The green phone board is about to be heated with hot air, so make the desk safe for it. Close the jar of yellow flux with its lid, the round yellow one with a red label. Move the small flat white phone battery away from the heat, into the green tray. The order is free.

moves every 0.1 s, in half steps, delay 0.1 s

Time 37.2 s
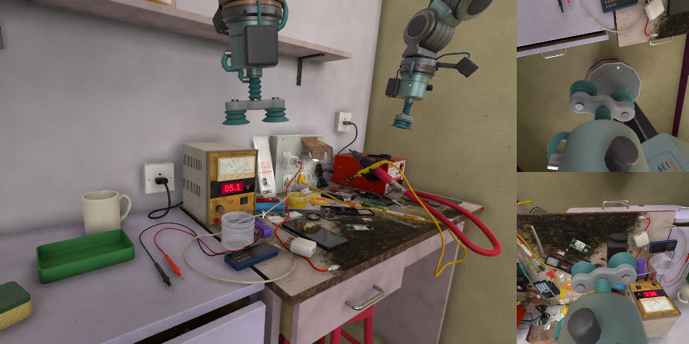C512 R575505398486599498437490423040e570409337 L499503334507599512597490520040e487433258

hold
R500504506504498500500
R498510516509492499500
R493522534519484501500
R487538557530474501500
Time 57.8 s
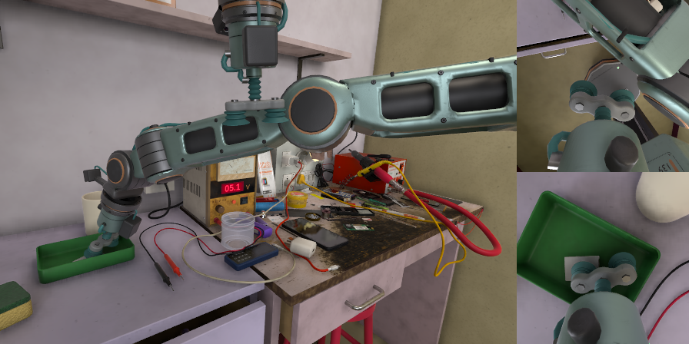C512 R424570378457589512516494598040e521501350 L499503334507599512597491520040e487433258

hold
hold
R503486499
R503472499
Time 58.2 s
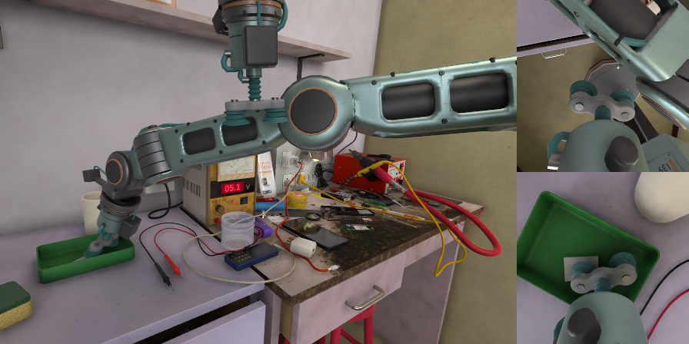C512 R425570378457589514517493598040e521499350 L499503334507599512597490520040e487433258

R507452499
R513442501497500501500
R530440506492498510500
R547448506484496517500
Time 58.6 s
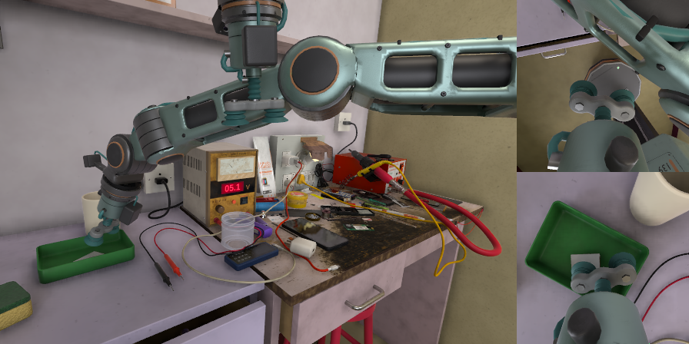C512 R426560378455589512517495598040e522480355 L499503334507599512597490520040e487433258

R556454506481494520500e552396569
R556464506480492522500e553424565
R545474506482494517500
R529482503488496513500
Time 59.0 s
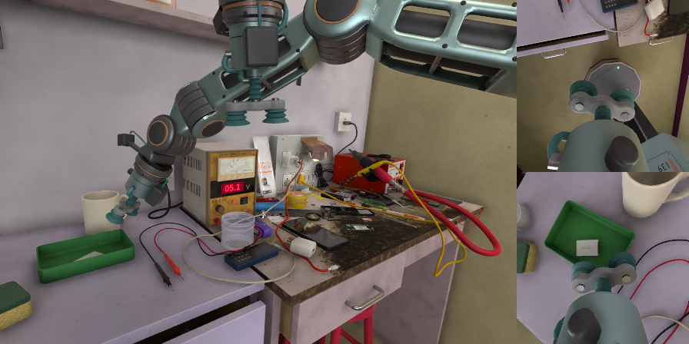C512 R438551379442581499512510599040e533462368 L500503334507599512597491520040e487433258

R513494499493498506500
R504498500
hold
hold
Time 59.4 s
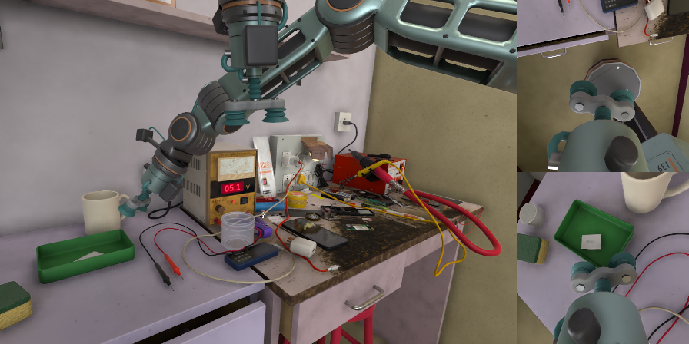C512 R441549379438579495511514598040e535460371 L499503334507599512597490520040e487433258

hold
hold
hold
hold
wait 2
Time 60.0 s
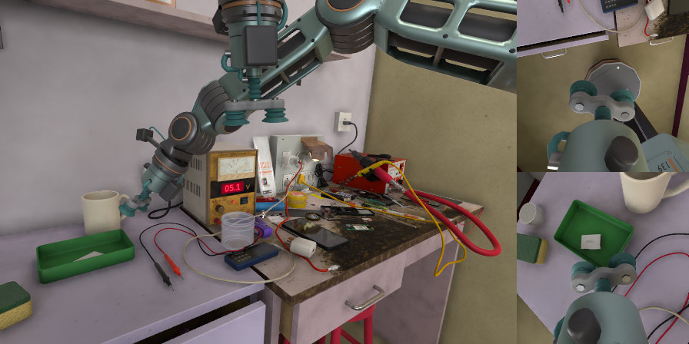C512 R441549379439579495511514598040e535460371 L499503334507599512597490520040e487433258

hold
hold
hold
hold
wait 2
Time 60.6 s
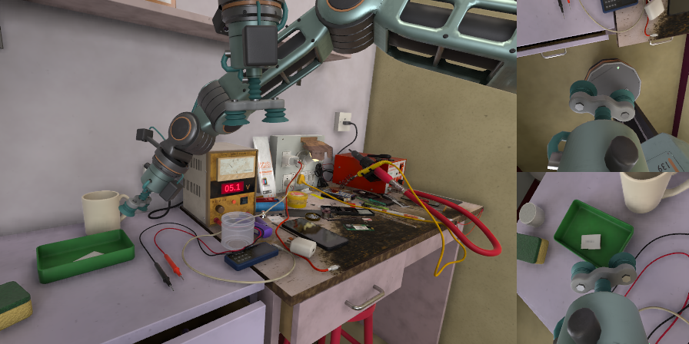C512 R441549379439579495511514598040e535460371 L499503334507599512597491520040e487433258

hold
hold
hold
hold
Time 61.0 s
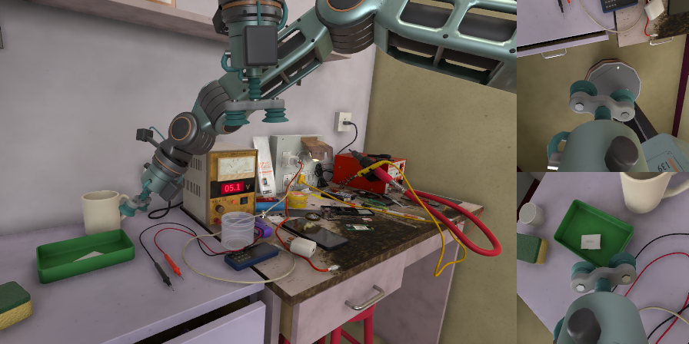C512 R441549379439579495511514598040e535460371 L499503334507599512597491520040e487433258

done
